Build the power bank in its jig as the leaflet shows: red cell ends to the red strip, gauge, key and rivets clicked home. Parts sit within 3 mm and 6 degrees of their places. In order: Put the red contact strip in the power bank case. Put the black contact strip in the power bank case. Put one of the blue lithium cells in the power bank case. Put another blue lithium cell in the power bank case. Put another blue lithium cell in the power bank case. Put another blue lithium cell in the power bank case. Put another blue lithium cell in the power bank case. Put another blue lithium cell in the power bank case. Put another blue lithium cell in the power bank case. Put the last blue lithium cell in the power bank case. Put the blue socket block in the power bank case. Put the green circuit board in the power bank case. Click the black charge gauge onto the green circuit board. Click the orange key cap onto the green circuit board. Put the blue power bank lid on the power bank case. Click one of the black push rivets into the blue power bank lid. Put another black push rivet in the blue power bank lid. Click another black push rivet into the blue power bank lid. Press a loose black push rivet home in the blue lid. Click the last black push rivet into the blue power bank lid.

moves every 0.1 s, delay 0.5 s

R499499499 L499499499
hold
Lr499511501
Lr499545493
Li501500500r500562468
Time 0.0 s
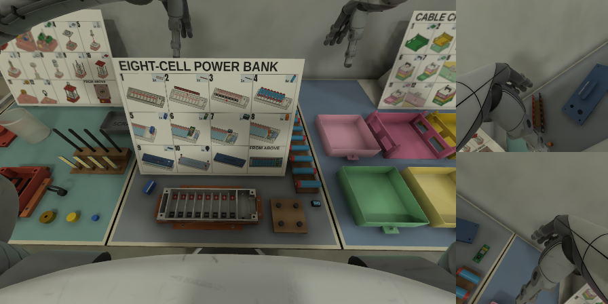C556 R575559375500600500502500600104t509490633i525612635m507613635r489613631e635539296 L471553372500600500498500400104t509510633i525388635m506387635r489387631e388530323

Lr501551444
Lr502521452
hold
Lr500500493
Lt500498501i500501500
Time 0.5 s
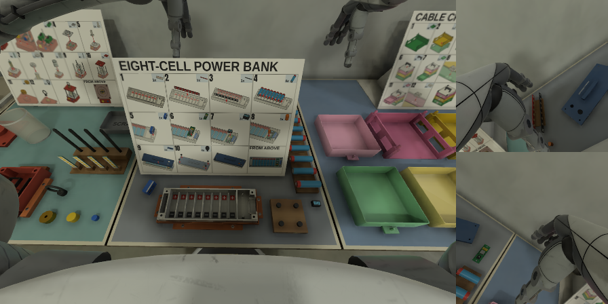C556 R575559375500600500502500600104t509490633i525612635m507613635r489613631e635540296 L471553372500600500498500400104t509510633i525388635m506387635r487421628e388530323

L498503501500504500500t501494501i500504501m500504500
L495508504500511500500t501491501i500507501m500507500
L492515508501520500500t502491500i500509500m500510500
L488522512501529499500i500510500m500510500
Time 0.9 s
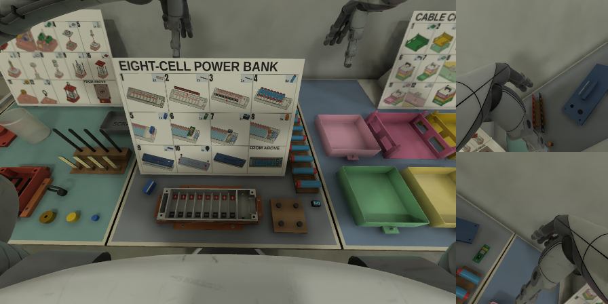C556 R575559375500600500502500600104t509490633i525612635m507613635r489613631e635540296 L471553372500600500498500400104t509510633i526388635m506387635r489456573e388530322

L485527516500535499500i500509499m500510500
L483531518500539499500t501497499i500510500m500510500
L483532519501541499500t501493500i500510500m500511500
L483533519501542499500t502491500i500510500m500511500
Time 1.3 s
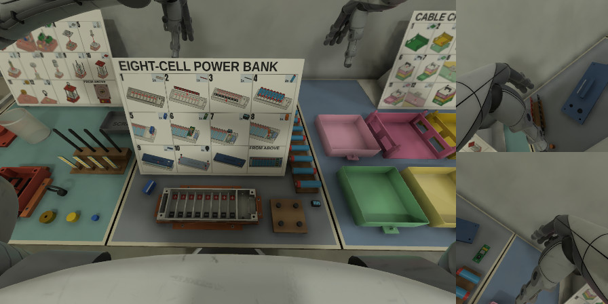C556 R575559375500600500502500600104t509490633i525612635m507613635r489613631e635540296 L470555374499600500486500401093t510503634i526394636m506393635r489457572e386532322

L484532519500541498500t502490500i500510500m500511500
L484532519500540498500t502490500i500511500m500510500
L484531519501539499500t502489500i500511500m500510500
L485531519501538500500t502490500i500511500m500510500
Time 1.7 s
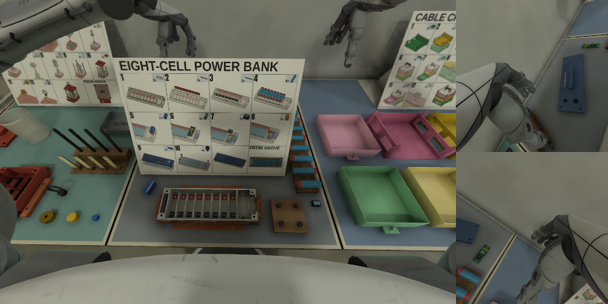C556 R575559375500600500502500600104t509490633i525612635m507613635r489613631e635540296 L464568381499600500437499422073t511497634i526408636m506407635r489457572e377542316

L485531518500537500500t502490500i500510500m500511500
L486530517500535500500t502490501i500506500m500505500
L488525514501528501500t502490501i500504500m500505500
L491519510501519501500t500500499m500502500
